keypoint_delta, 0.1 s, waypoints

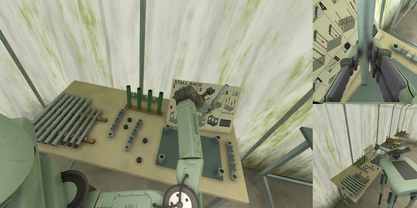R 319 535 546, 69 61 38, 45 4 -89, 18. Base. Camera 781, 6 70 72, 100 -9 0

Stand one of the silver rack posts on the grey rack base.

R541517489528475485511473515 B500499501
